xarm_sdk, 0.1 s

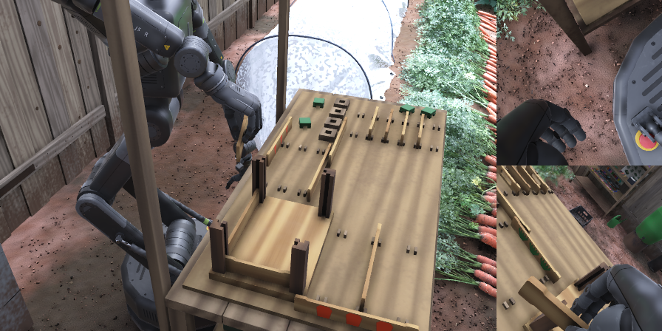R 276 -391 1087, 0 0 -100, 100 8 0, 3, tips 15 36 124, 21 55 126, 4 54 125, -13 51 122, -28 51 109. L 170 251 411, -65 5 -76, -76 8 65, 42, tips 15 -18 125, 21 -75 125, 4 -75 125, -12 -76 122, -27 -78 109. Base. Camera 368 -1355 1672, -7 82 -57, 100 8 -1
right.set_servo_cartesian([276.4, -390.9, 1086.8, -179.9, -0.1, 94.8])
right.set_gripper_position(29)
right.move_thumb(14.9, 35.9, 124.4)
right.move_index(20.9, 54.6, 125.6)
right.move_middle(3.7, 53.6, 124.8)
right.move_ring(-12.8, 51.3, 121.7)
right.move_little(-28.0, 50.8, 108.8)
left.set_servo_cartesian([170.1, 250.5, 411.1, 139.6, -0.5, -95.3])
left.set_gripper_position(369)
left.move_thumb(15.1, -18.3, 124.5)
left.move_index(21.0, -74.7, 125.2)
left.move_middle(4.1, -75.3, 125.3)
left.move_ring(-12.4, -75.9, 121.7)
left.move_little(-27.3, -77.7, 109.0)
base.move(0.0, 0.0, 0.0)

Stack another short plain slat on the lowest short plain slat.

right.set_servo_cartesian([282.7, -417.8, 1086.2, -179.9, -0.2, 84.3])
right.set_gripper_position(0)
right.move_thumb(16.3, 50.9, 119.5)
right.move_index(20.1, 43.8, 121.5)
right.move_middle(3.9, 51.4, 123.8)
right.move_ring(-12.5, 49.3, 120.8)
right.move_little(-28.0, 50.7, 108.8)
left.set_servo_cartesian([170.2, 250.4, 410.9, 139.6, -0.5, -95.3])
left.set_gripper_position(368)
left.move_thumb(14.7, -18.3, 124.0)
left.move_index(20.9, -74.9, 125.2)
left.move_middle(4.1, -75.2, 125.4)
left.move_ring(-12.4, -75.7, 121.7)
left.move_little(-27.0, -77.3, 108.9)
base.move(0.0, 0.1, 0.0)
